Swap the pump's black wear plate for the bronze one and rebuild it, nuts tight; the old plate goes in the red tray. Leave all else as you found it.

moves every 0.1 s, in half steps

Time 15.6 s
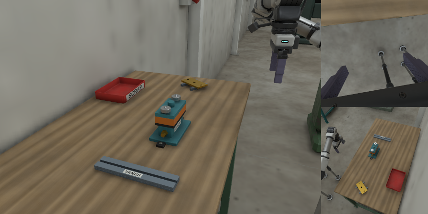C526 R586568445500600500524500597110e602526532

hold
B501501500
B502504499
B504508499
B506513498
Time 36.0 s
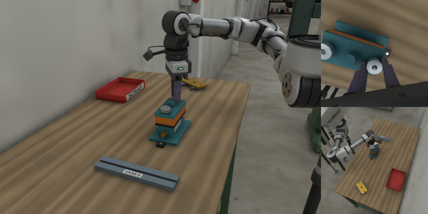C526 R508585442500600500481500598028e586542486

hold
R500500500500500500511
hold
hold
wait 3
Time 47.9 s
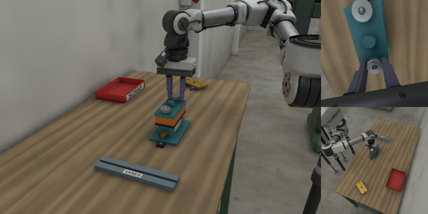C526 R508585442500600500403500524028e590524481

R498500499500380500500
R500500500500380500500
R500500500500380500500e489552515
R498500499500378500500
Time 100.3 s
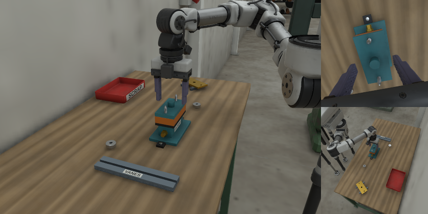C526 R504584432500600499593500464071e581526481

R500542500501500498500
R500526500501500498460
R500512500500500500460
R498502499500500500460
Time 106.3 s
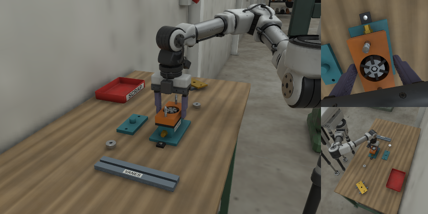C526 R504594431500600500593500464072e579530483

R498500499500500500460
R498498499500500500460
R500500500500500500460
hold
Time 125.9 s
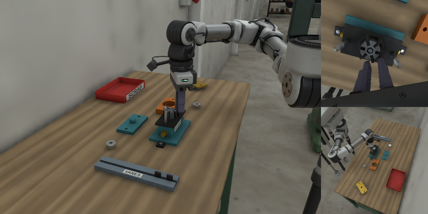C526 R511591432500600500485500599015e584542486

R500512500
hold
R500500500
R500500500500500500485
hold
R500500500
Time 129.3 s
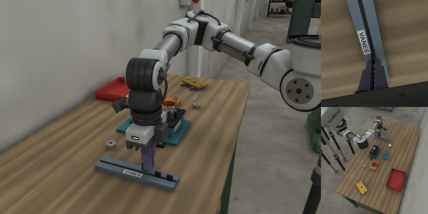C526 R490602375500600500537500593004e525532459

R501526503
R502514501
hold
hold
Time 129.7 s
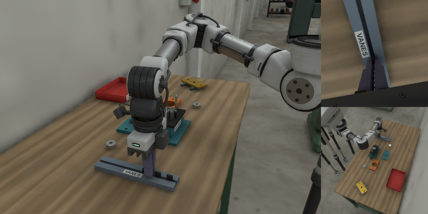C526 R490605375500600500537500593004e524534459

R500502500500500500511
hold
hold
hold
hold
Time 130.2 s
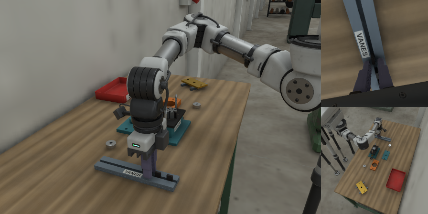C526 R490605375500600500537500593015e524534459

hold
R499486502
R500466500
R501438503
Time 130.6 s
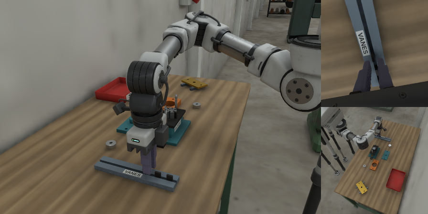C526 R490601375500600500537500593015e525533459

R501412507
R503398523
R506396540
R507410562500490500500
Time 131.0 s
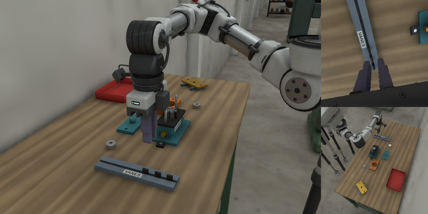C526 R491581381499600500537500593015e531525461

R511428584501474498500
R512452602501462498500
R514474611500460500500
R514490616500462500500
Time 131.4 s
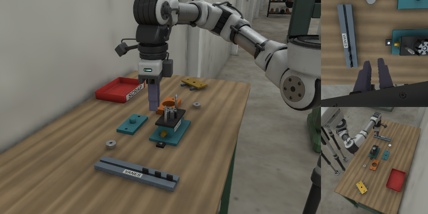C526 R493572402499600500513501599015e545528472

R516498617501466498500e583534550
R514504616501466498500e590510538
R513510613502464501500e591508532
R510532594502470501500
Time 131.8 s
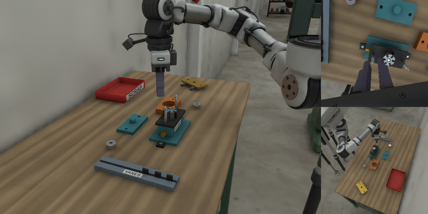C526 R496573425500600500488500599015e563532481

R506564560
R501580527
R501572507
R500554500
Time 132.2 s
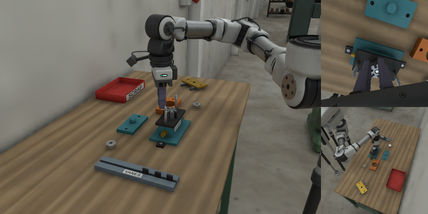C526 R497587430500600500485500599015e569541484

R500540500
R500526500500500500485
R500512500
hold
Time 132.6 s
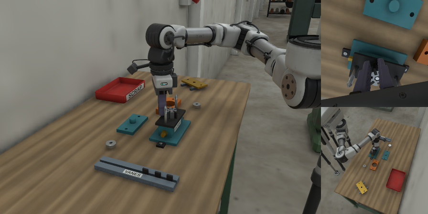C526 R497592430500600500485500599008e569544484

hold
hold
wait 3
R500484500
R500464500
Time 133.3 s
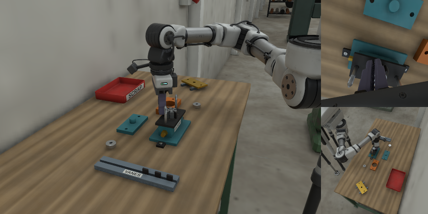C526 R497591430500600500485500599004e569544484

R498440495
R495426487500502500500
R484428458500512500500
R473444429500524500500
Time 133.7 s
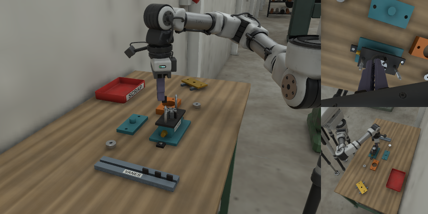C526 R496578427500600500488500599004e566536482

R463468402500530500500
R458488394500532500500
R459500392500534500500e414458448
R459508392500538500500e415460440
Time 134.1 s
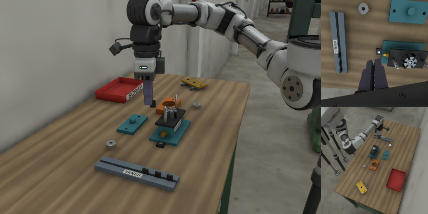C526 R488574406500600501510499599004e548527473

R460522394499544502500
R461540401497544501500e416504443
R467564417497530501500e420542458
R474586436e433558468
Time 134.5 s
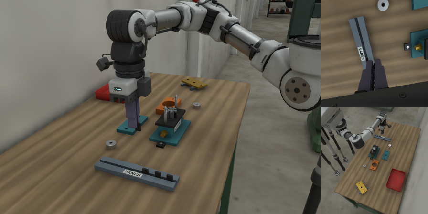C526 R480581387500600500537500593004e531526462

R483596460
R492594479
R497574492
R499554497500500500500
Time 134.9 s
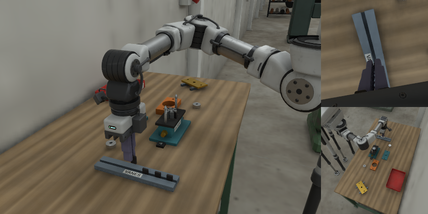C526 R478599381500600500537500593004e524536459

R500536500
R500528500
R500516500
hold
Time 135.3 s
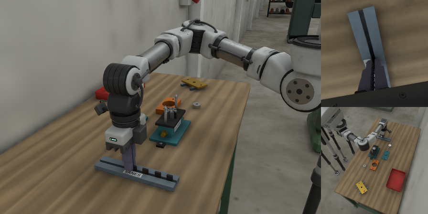C526 R478605381500600500537500593004e523538459

hold
R500502500500500500511
hold
hold
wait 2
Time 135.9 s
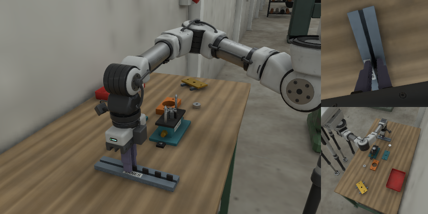C526 R478605380500600500537500593015e523539459

hold
R501486503
R501464503
R510442513500504500500
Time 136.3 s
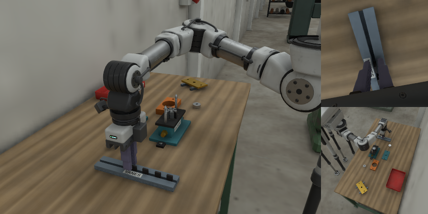C526 R478602381500600500537500593015e524537459

R523428532500510500500
R538430557500518500500
R552440576500526500500
R559452588501528498500
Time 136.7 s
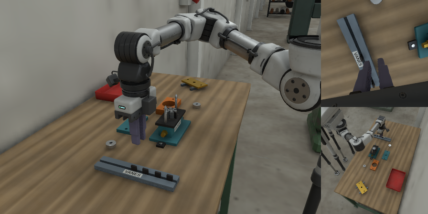C526 R485589391500600500548500588015e535530467

R562456591501528498500
R562456591500530500500
R562456591500530500500
R562458591501532498500
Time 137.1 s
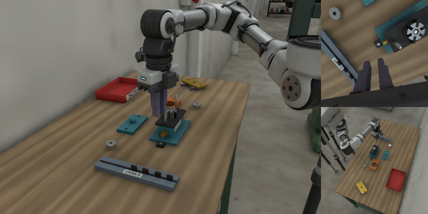C526 R497580409499600500565501576015e558527477

R562462591501534498500
R553492578501528498500
R535540553501516498500
R516570527
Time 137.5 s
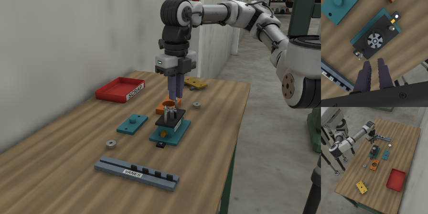C526 R508578425500600500578500563015e577529482

R505570509
R502554501
R500542500
R500528500
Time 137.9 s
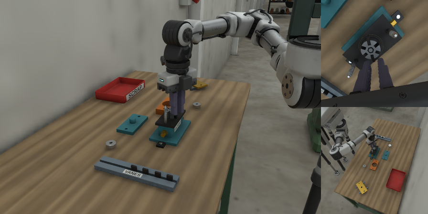C526 R509590426500600500578500563015e578535484

hold
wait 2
R500500500500500500485
hold
hold
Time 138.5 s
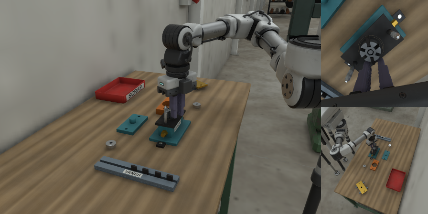C526 R508592426500600500578500563015e578535484

hold
hold
hold
hold
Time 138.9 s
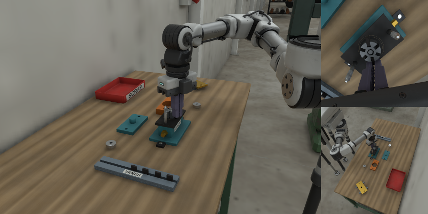C526 R509592426500600500578500563004e578535484

hold
R500486500
R500468500
R498446499
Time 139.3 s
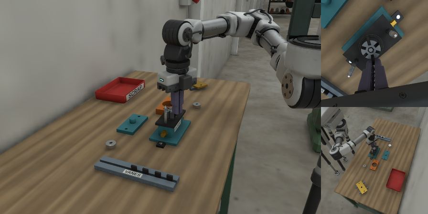C526 R508588426500600500578500563004e578534484

R494434493500498500500
R480430471500492500500e467460485
R464436449500484500500e439458479
R449460429500476500500e410466471
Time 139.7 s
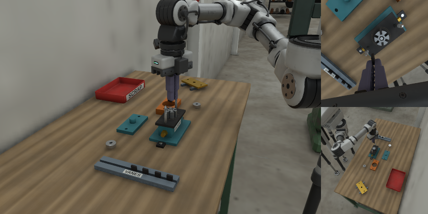C526 R503574419500600500573500568004e572527481

R440484418500472500500
R435498414500470500500
R434502413499470502500
R435506414499468502500
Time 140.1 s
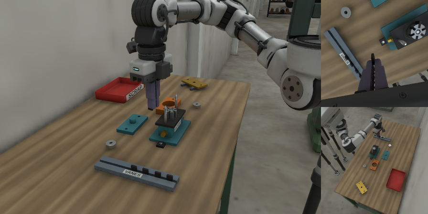C526 R490574402500600500557499582004e550524473

R437516415499466502500
R441534421500466500500
R445552427500472500500
R457574444499482502500
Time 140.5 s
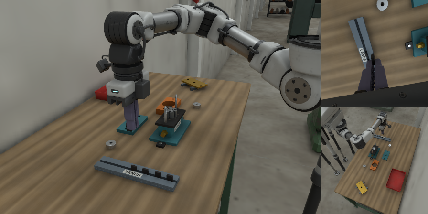C526 R479582386501600501538499592004e531527462

R468588459
R482590477
R491582490
R497564497
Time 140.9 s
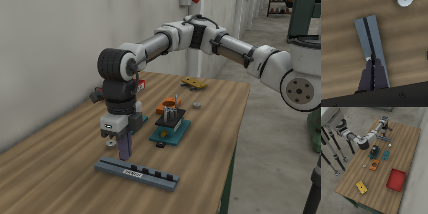C526 R475599382500600500537500593004e524535458

R500546500
R500532500
R500524500
R500514500
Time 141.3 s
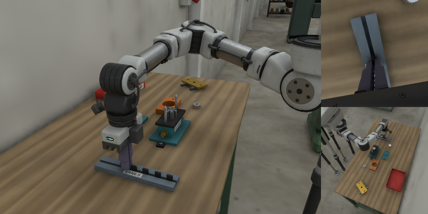C526 R475605381500600500537500593004e523539459

hold
hold
R500504500499500497511
hold
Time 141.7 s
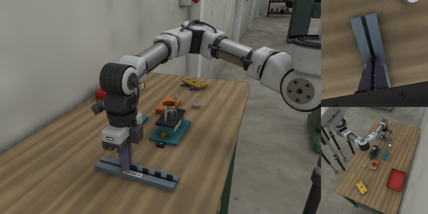C526 R475605381500600500537500593004e523539459

hold
hold
hold
hold
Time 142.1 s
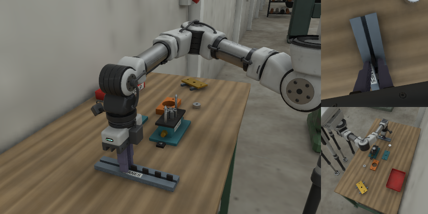C526 R475606381500600500537500593015e523539459

R501486503
R501466503
R503440508
R508418517
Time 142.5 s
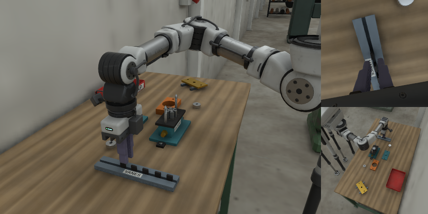C526 R476597382500600500537500593015e524536459

R518412539500508500500
R529422563500518500500
R537440584500526500500
R542458598500528500500
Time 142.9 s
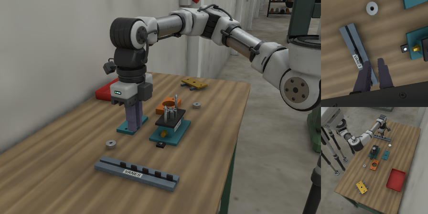C526 R482582396500600500549501587015e535529466

R543470600500528500500
R544474603501528498500e600484547
R544474603501528498500e600486540
R546474604501528498500
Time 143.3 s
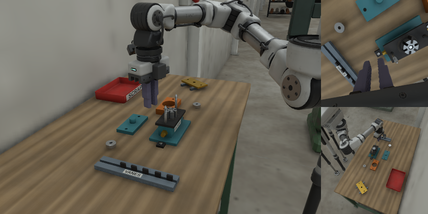C526 R491577417500600500565500576015e556526476

R544478603500528500500
R545484601501530498500
R538510583501524498500
R523552552
